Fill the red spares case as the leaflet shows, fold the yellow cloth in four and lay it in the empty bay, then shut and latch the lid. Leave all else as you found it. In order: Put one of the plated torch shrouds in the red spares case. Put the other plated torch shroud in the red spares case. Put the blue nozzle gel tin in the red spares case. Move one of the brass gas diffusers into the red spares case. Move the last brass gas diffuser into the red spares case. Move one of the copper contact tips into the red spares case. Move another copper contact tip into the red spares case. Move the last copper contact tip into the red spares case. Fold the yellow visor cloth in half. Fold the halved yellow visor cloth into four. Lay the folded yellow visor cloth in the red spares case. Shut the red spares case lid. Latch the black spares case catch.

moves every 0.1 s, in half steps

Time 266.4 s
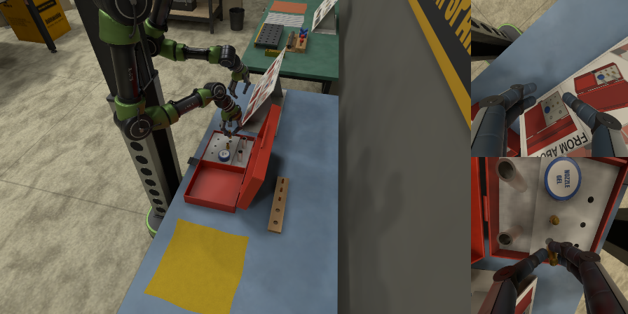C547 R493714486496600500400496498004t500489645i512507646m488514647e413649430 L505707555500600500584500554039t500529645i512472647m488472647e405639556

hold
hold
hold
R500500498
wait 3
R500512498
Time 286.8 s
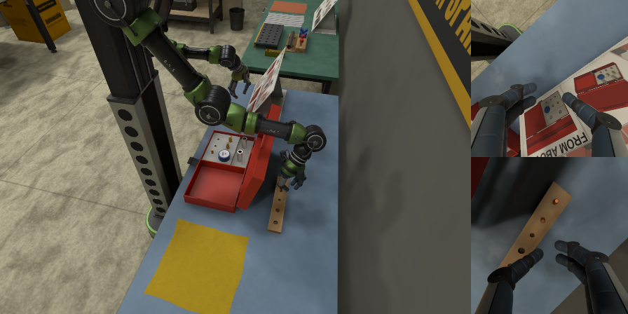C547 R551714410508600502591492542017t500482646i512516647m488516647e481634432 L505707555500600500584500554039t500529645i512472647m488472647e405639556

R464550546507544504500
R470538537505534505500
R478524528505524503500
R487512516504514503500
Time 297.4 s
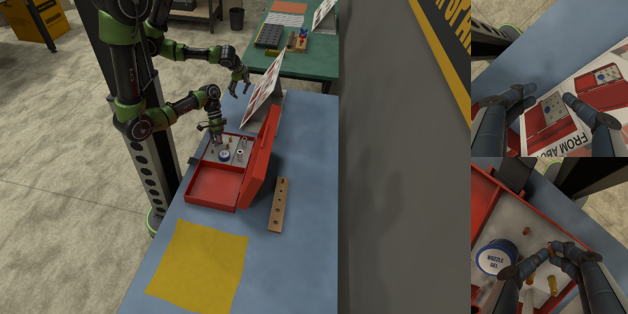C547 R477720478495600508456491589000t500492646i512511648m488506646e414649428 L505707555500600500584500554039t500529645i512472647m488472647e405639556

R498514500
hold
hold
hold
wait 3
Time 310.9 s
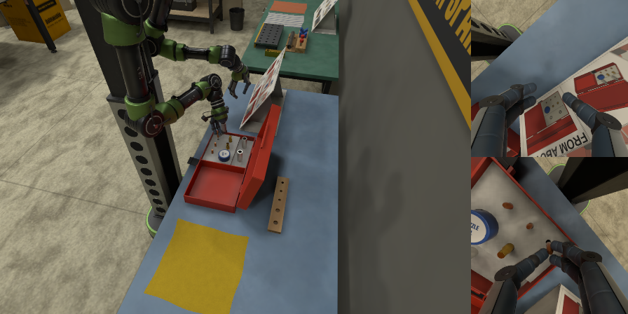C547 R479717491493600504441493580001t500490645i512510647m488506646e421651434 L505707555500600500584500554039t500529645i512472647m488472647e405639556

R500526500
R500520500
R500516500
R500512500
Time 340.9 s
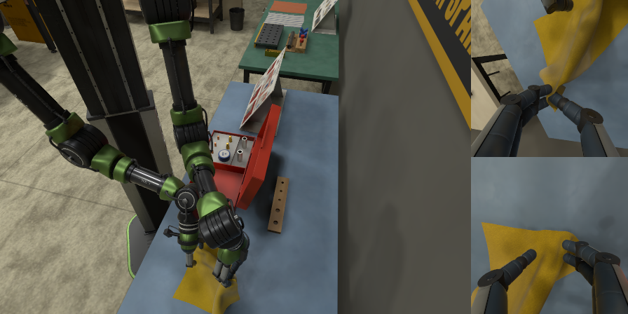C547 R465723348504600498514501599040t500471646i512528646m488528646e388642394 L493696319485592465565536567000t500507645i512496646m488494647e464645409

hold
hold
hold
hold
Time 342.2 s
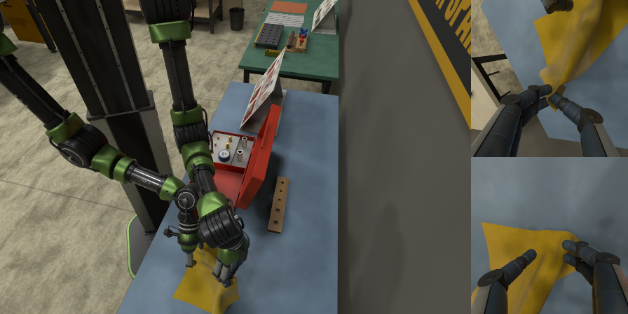C547 R465723348504600498514501599040t500471646i512528646m488528646e388642394 L493696319485592465565536567000t500507645i512496646m488494647e464645409

hold
hold
R496516502
R497532500
R497542500
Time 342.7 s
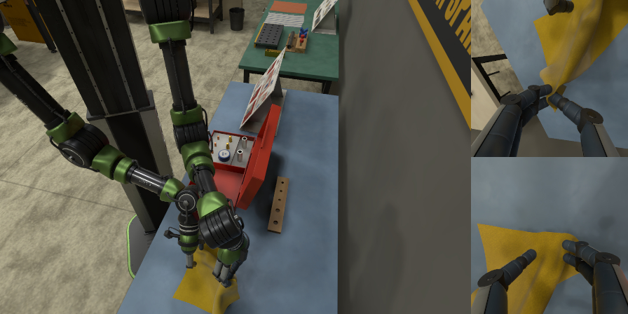C547 R465726348504600498514501599040t500471646i512528646m488528646e389641394 L493696319485592465565536567000t500507645i512496646m488494647e464645409

R497540500
R496536502
R499528502500500497500
R499518502
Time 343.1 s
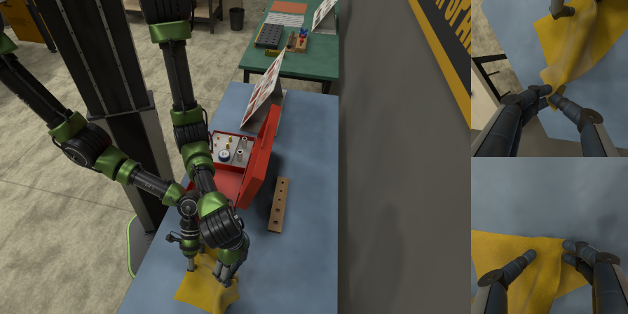C547 R466732348505600498514501599040t500471646i512528646m488528646e392639393 L493696319485592465565536567000t500507645i512496646m488494647e464645409

hold
hold
Rt500505500i500498501m500496500
Ri500497501
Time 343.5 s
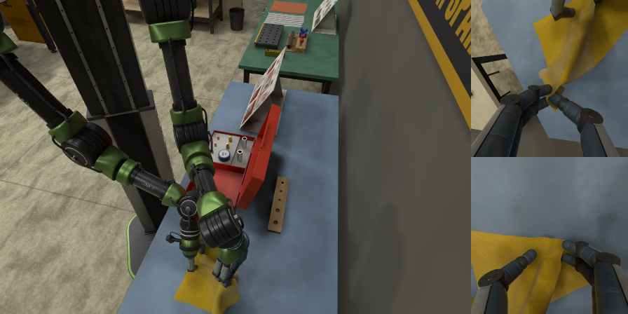C547 R466732348505600498514501599037t500473646i512527646m488527646e392639393 L493696319485592465565536567000t500507645i512496646m488494647e464645409

Rt500506500m500496500
Rt500506500i500497501m500496500
Rt500506500i500496501m500496500
Rt500506500m500496501
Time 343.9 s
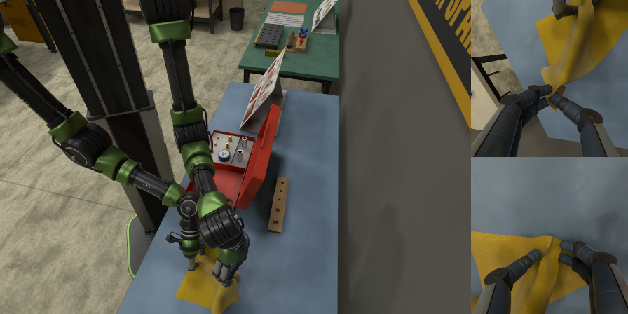C547 R466732348505600498514501599026t500480646i512523646m488522646e392639393 L493696319485592465565536567000t500507645i512496646m488494647e464645409

Rt500506500i500496501m500496501
Rt500506500i500496501m500495500
Rt500506500i500496501m500494500
Rt500506500i500496501m500494500
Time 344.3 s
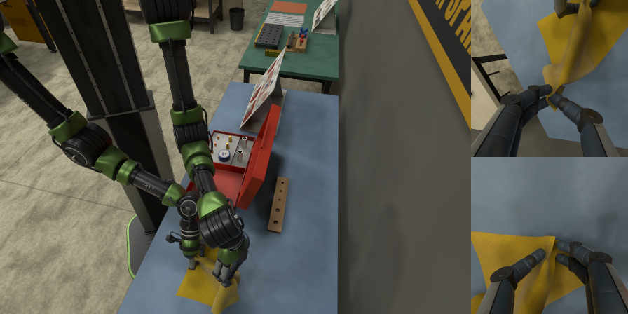C547 R466732347505600498514501599014t500486646i512519646m488517647e392639393 L493696319485592465565536567000t500507645i512496646m488494647e464645409

Rt500506500i500496501m500494500
Rt500506500i500496501m500494500
Rt500506500i500496501m500494500
Rt500506500i500496501m500494500
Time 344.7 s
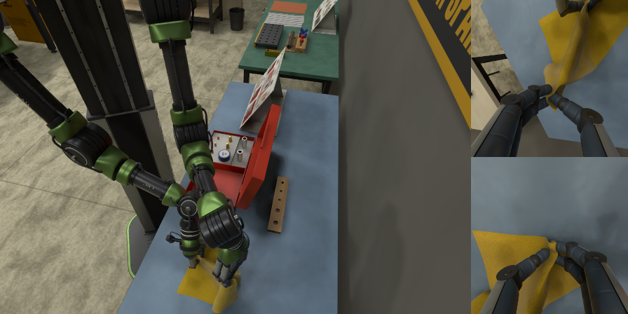C547 R466732347505600498514501599002t500493646i512513646m488510647e392639393 L493696319485592465565536567000t500507645i512496646m488494647e464645409

Rt500506499i500495500m500494499
Ri500495500m500493499
Rt500504499i500495500m500493499
R495504503t500501499i500496500
Rt500501500i500495500m500498499
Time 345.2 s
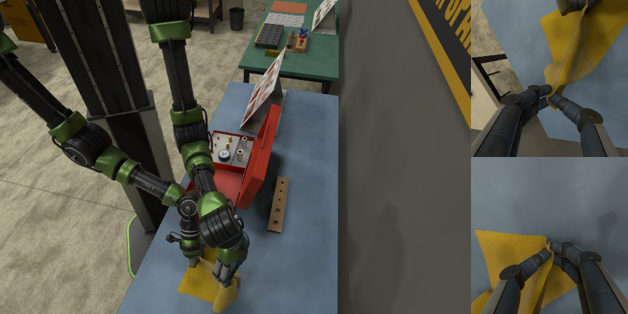C547 R466732348505600498514501599000t500494646i512508647m488507648e392639393 L493696319485592465565536567000t500507645i512496646m488494647e464645409

Ri500495500
Ri500495500
Rt500505498i500497499m500494498
Rt500511494i500493496m500489496
Rt500517491i500488494m500485494
R493502502t500518490i500487494m500484493
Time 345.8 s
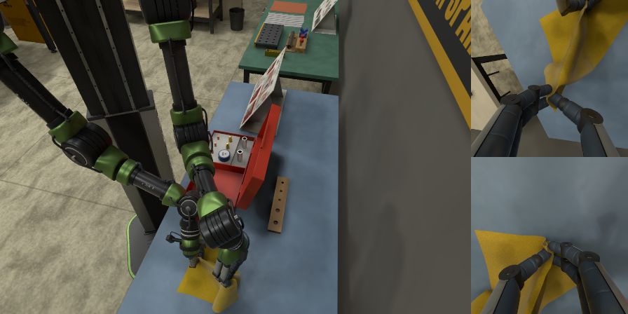C547 R466732347505600498514501599000t500495646i512507646m488506647e392639393 L493696319485592465565536567000t500507645i512496646m488494647e464645409

R490494499495498496500
R483482498490496494500
R476468495485494490500
R473454492481492486500
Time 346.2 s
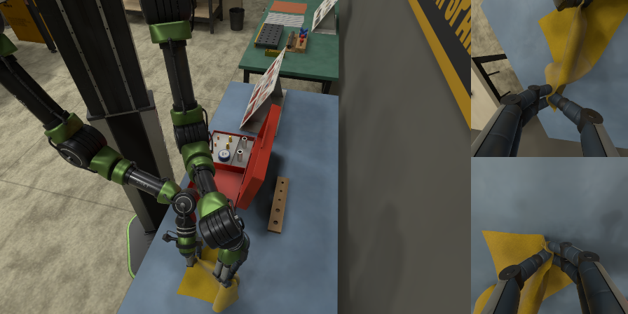C547 R464729347509599493512506599000t500495646i512506646m488506647e386642395 L493696319485592465565536567000t500507645i512496646m488494647e464645409

R467448489479492484500
R465446488478490483500 L496496502
R456440483476490482500 L499494502
R448432481473490479500 L499492502
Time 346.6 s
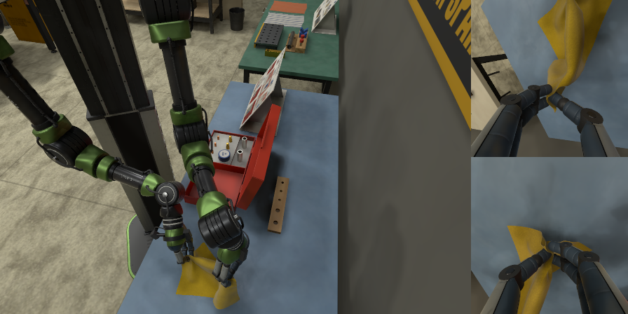C547 R458720344520596481507518598000t500495646i512506646m488506647e371648400 L493696319485592465565536567000t500507645i512496646m488494647e464645409

R439426476472488478500 L499492502
R435424475472488478500 L497490503
R433422473472488478500 L497490503
R436422473470488477500 L497490503
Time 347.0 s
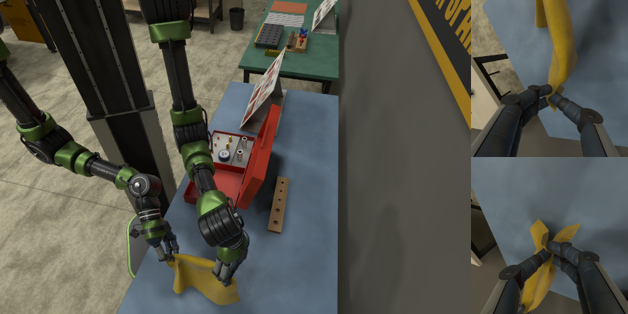C547 R448707339533589468504533594000t500495646i512506646m488506647e353651407 L493695319485592465565536567000t500507645i512496646m488494647e464645409

R437424474470488477500 L499490502
R440430474470488479500 L499490502
R449442479475490483500 L499492502499500502500
R462456486482494487500
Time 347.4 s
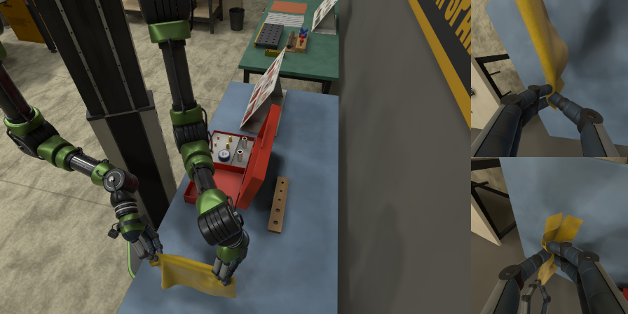C547 R439695335545578457502547588000t500495646i512506646m488506648e339651413 L492693319484592465565537567000t500507645i512495646m488494647e464645409

R477474493
R487488497495500496500
hold
hold
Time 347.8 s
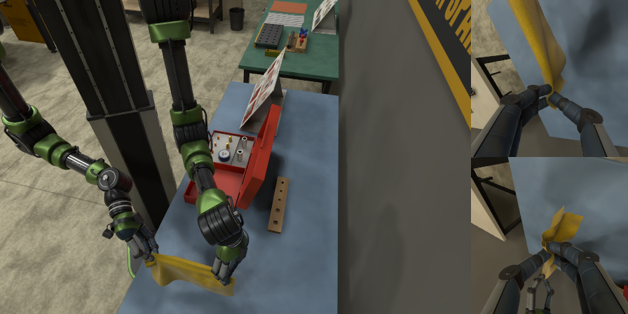C547 R437693334548576455503549587000t500495646i512506646m488507648e336650415 L492693319484592465565537567000t500507645i512495646m488494647e464645409

hold
hold
hold
hold
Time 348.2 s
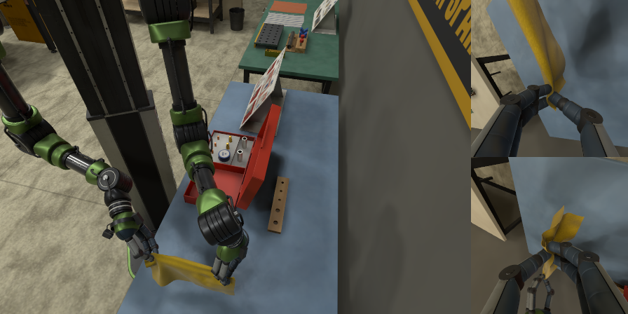C547 R437693334548576455503549587000t500495646i512506646m488507648e336650415 L492693319484592465565537567000t500507645i512495646m488494647e464645409

hold
hold
hold
hold
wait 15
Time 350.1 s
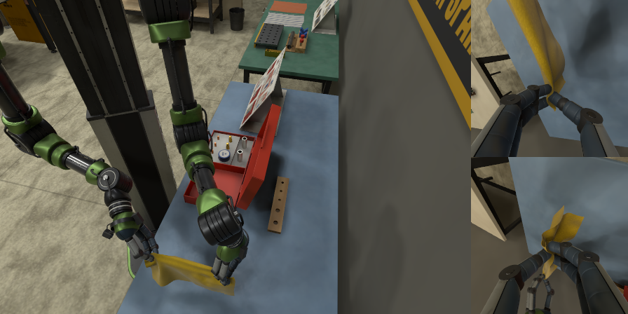C547 R437693334548576455503549587000t500495646i512506646m488507648e336650415 L492693319484592465565537567000t500507645i512495646m488494647e464645409

hold
hold
hold
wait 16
R492516501 L503512497
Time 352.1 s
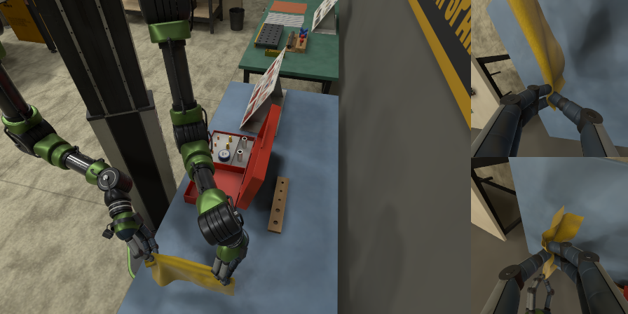C547 R437693334548576455503549587000t500495646i512506646m488507648e336650415 L492693319484592465565537567000t500507645i512495646m488494647e464645409

R489532498 L504528495
R487552499499500504500 L504546498500498497500
R489564509501502508500 L508558509
R499568531501506517500 L511564530498498496500
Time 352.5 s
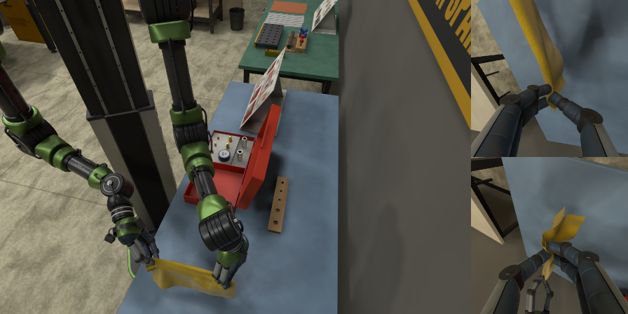C547 R436701334545577455502549587000t500495646i512506646m488507648e337650415 L493701319485592465564536567000t500507645i512494646m488494647e464645409

R508568555503510524500 L518566553495498496500
R515568571505512528500 L522564569494498495500
R515568580505514531500 L524564576493498496500
R517568581505514531500 L524566579494498495500
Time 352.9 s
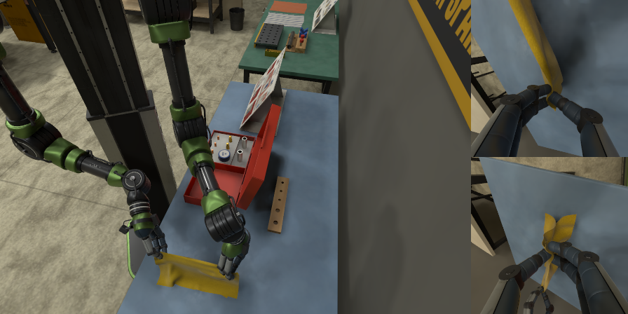C547 R439713344530583454501548588000t500495646i512506646m488507648e342651411 L495712330486592462564537567000t500507645i512494646m488494647e462648419

R517570581504514532500 L524568579494496495500
R518570580504514532500 L524566579494496495500
R517566578504514532500 L522562578493498496500
R515556577502514531500 L521552574491498495500
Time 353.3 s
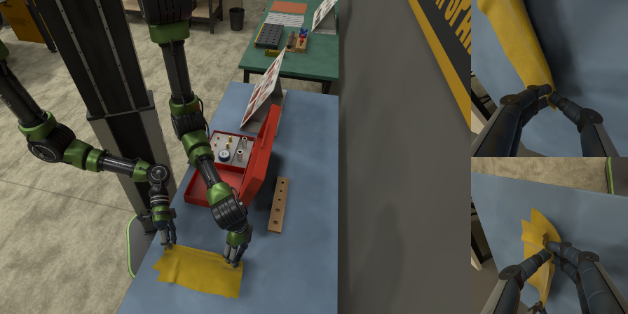C547 R443724357512588453499547588000t500495646i512506646m488506648e354651408 L499724343489591459564538567000t500507645i512494646m488494647e459651430

R512546571501514530500 L519542570490498496500
R510532562499512526500 L517530560490498496500
R506522548497510521500t500517491m500485492 L515522547490498499500t500486493
R499514531t500509495i500495497m500492495 L510510528t500493496i500505497m500507496
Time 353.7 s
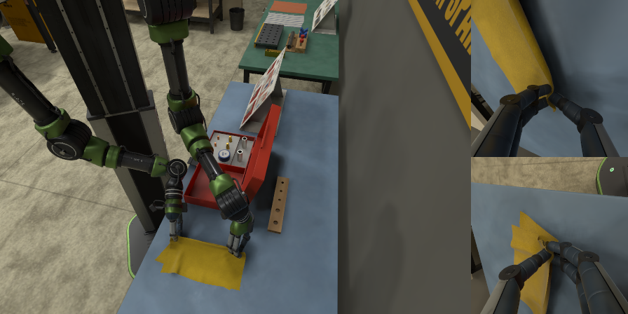C547 R445729367497587452499548588000t500495646i512506646m488506648e369649409 L501729353489588454563541565000t500507645i512494646m488494647e455651439

R494508516499504510500t500494498i500506499m500505497 L505504512t500505499i500494499m500494498
R492504506t500485500i500514500m500513499 L503498503497500497500t500514501i500486501m500486500
Rt500483501i500515501m500515500 Lt500516501i500487500m500484500
Rt500486501i500512501 Lm500488501
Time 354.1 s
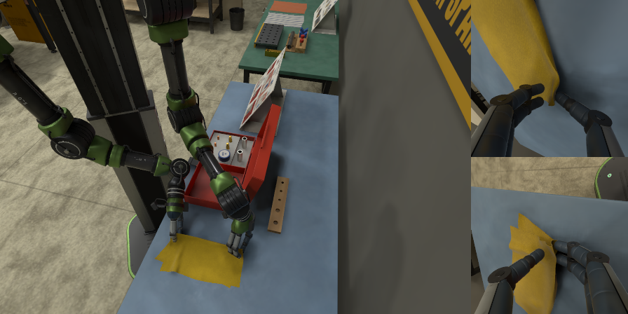C547 R445730368494587452498548588020t500481646i512518646m488518647e372648409 L502729353490588453564542565020t500519645i512482647m488482646e454651440

Rt500494500i500505500m500506500 Lt500505500i500495500
Lt500501500
R500496503501500498500t500496500i500504500m500504500 L497496503503500500500t500504500i500495500m500495500
R499482504506498490500t500493500i500507500m500507500 L499480504508500499500t500507500i500493500m500493500
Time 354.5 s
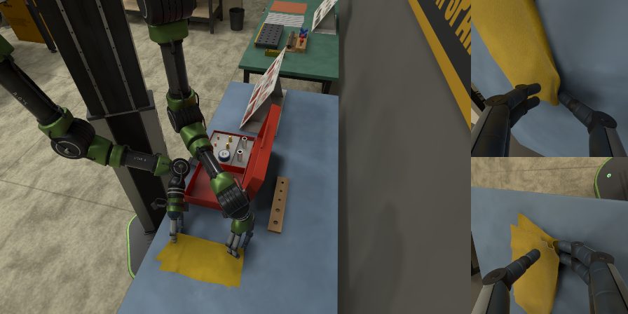C547 R445730368494588452498548588029t500476645i512522646m488523647e372648409 L502729354490588454564541565030t500524645i512477647m488477647e454651441

R495462506511494481500t500494500 L496460505515502498500m500494500
R482446503517490478500 L489442501521506500500
R467440495520488483500 L474438496526512501500
R442456481521490500500 L451454481520524507500
